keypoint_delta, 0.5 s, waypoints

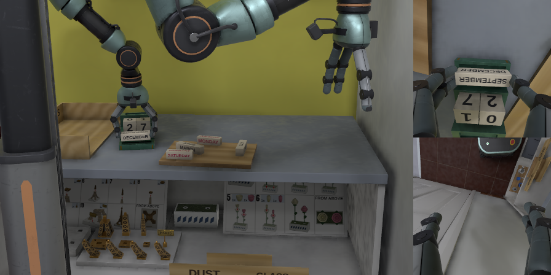R 258 231 1044, 0 100 0, -20 0 98, 126, tips 0 -75 146, 12 74 147, -12 74 147. L -215 469 1635, 2 99 12, -100 3 -8, 81, tips 0 51 145, 12 -47 147, -12 -47 147. Base. Camera 519, 0 29 96, 100 1 0

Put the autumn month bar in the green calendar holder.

R500500500499500501499500501 L502507502517501501488500499t500484499i500513500m500513500 B500500500
